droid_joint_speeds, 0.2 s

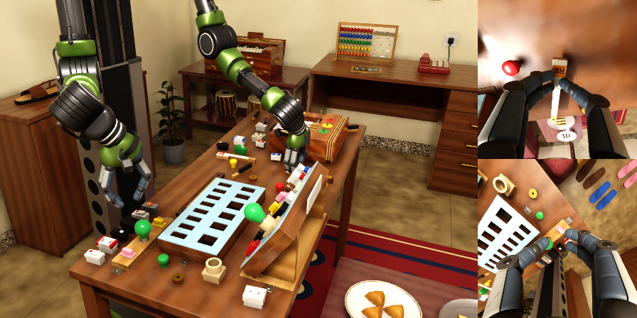R joints 36 4 98 41 -106 89, 443 -398 1019, 0 0 -100, -42 -91 0, 24, tips 0 -21 145, 12 20 147, -12 20 147. L joints -10 18 50 -41 -77 -71, 539 214 852, 0 0 -100, 7 100 0, 6, tips 0 11 146, 12 -12 146, -12 -11 147. Torso joints 839. Base. Camera 1099 -889 1511, -52 72 -45, 81 58 0

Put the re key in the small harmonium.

[0.00, -0.01, 0.01, 0.00, 0.00, 0.00, 0.81, 0.000, 0.000, 0.000, 0.000, 0.000, 0.000, 0.000, 0.000, 0.000, 0.00, -0.16, 0.52, 0.05, -0.27, -0.23, 1.00, 0.000, 0.000, 0.000, 0.000, 0.000, 0.000, 0.000, 0.000, 0.000, 0.000, 0.000, 0.000, 0.00]
